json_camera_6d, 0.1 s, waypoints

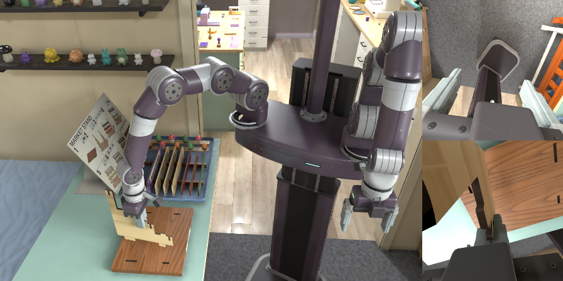R -227 269 1162, 4 81 59, 26 -58 77, 6. L 403 223 933, 4 81 59, -100 -2 9, 94. Base. Camera 1054, -4 -81 -59
{"right": {"position": [-0.227, 0.269, 1.162], "rotation": [-0.966, -0.119, 0.229, 0.255, -0.578, 0.775], "gripper": 0.006}, "left": {"position": [0.403, 0.223, 0.933], "rotation": [-0.087, 0.587, -0.805, -0.995, -0.018, 0.094], "gripper": 0.094}, "base": [0.000, 0.000, 0.000]}

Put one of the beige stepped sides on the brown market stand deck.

{"right": {"position": [-0.220, 0.312, 1.133], "rotation": [-0.994, -0.027, 0.104, 0.100, -0.590, 0.801], "gripper": 0.000}, "left": {"position": [0.403, 0.223, 0.933], "rotation": [-0.091, 0.590, -0.802, -0.995, -0.024, 0.095], "gripper": 0.094}, "base": [0.000, 0.000, 0.002]}
